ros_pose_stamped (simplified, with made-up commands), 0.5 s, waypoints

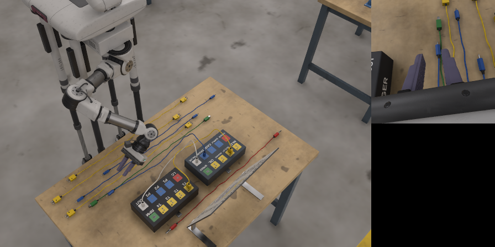R 624 -324 120, 0 -81 -59, -99 -8 10, 27. Base. Camera 1511 -815 1649, -45 45 -77, 70 71 1
pose: {position: {x: 0.6243, y: -0.3243, z: 0.1199}, orientation: {x: 0.669, y: -0.590, z: 0.301, w: 0.337}}
gripper: {position: 0.0274}
base: {forward: 0.0000, left: 0.0000, turn_left: 0.000}

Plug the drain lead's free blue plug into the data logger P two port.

pose: {position: {x: 0.6178, y: -0.3626, z: 0.0540}, orientation: {x: 0.623, y: -0.634, z: 0.324, w: 0.325}}
base: {forward: -0.0001, left: -0.0002, turn_left: 0.000}
